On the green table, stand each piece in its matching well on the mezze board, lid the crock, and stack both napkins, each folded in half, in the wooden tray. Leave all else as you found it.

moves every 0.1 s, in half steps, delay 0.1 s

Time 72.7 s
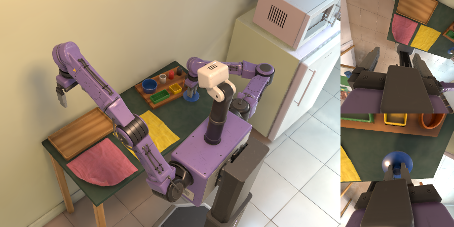C552 R549897600500600500565500576022e634835581 L424787493500600500565500576094e480773446

R372504555
R372504555e371514537
R372504555
R372504555
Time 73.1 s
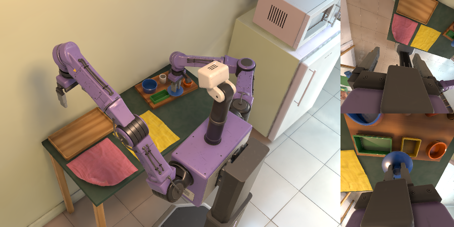C552 R528897610500600500565500576022e612836590 L424787493500600500565500576094e480773446

R374504555
R376504554
R384504552e365510484
R404504542e387512479
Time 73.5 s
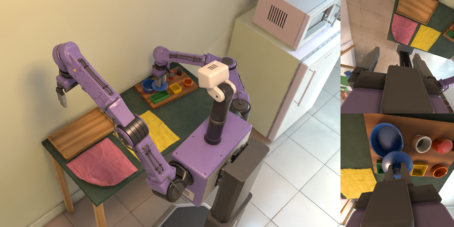C552 R507898619500600499565500576022e589838592 L424787493500600500565500576094e480773446

R432502531
R463500518
R486500510
hold
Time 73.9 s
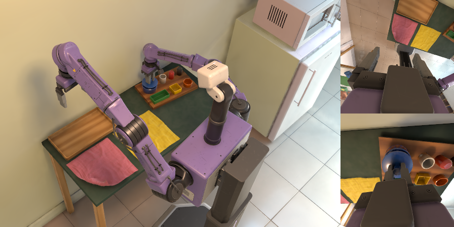C552 R495898624500600500565500576022e572839589 L423787493500600500565500576094e480773446

hold
R500500500
hold
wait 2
R500508500
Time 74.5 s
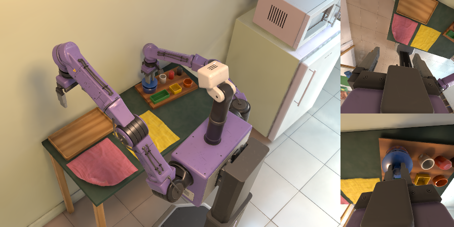C552 R495899624500600500565500576022e572839589 L424787493500600500565500576094e480773446

R501518502
R501526502
R500526500
R500520500
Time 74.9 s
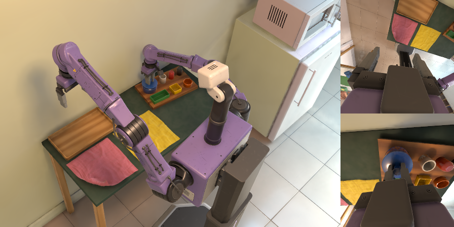C552 R495901624500600500565500576022e571840589 L424787493500600500565500576094e480773446

R500512500500500500511
hold
hold
hold
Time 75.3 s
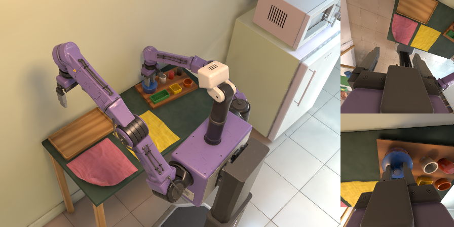C552 R495904624500600500565500576033e571841588 L424787493500600500565500576094e480773446

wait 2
R500482500 L507512504500506500460
R501466498 L517530508500512500460
R505446488500494500500 L531558516500526500460
R514440474500486500500 L543580522500536500482
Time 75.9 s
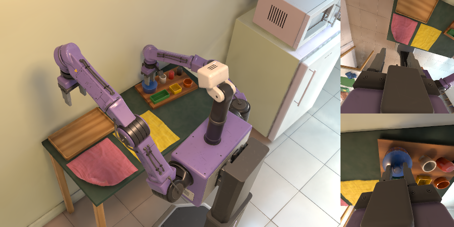C552 R495900624500600500565500576033e571840589 L425790494500600500568500574054e481772445

R524452452500472500500e547488514 L553598527500544500500e531478471
R535476437500462500512e560500515 L557604528500546500500e537476459
R538494426498456499500e564506514 L558608530502548499500e527482462
R541500421498454499500e561504511 L558608532502548501500e518482468
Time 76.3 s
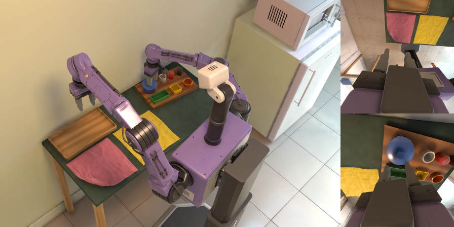C552 R499893616500600501552500586045e578837591 L434806498500600499584500555044e488768439

R542502418498452499500 L558610532502550499500
R542502416500452500500 L558610532500548500500
R542502418500450500500 L558610530500548500500
R542502418499452498500 L558610532500548500500
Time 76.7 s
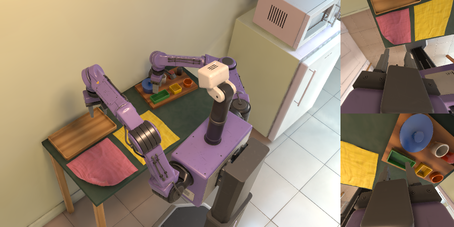C552 R506893603499600501527500596045e588837592 L443825503500600500596500529044e491766434

R542500418498452499500e542506501 L558608530502548499500e492504502
R542500418498452499500 L558608532502548499500e480510512
R542502418498450499500 L558610530502548499500
R542502418499450498500 L558610532500548500500
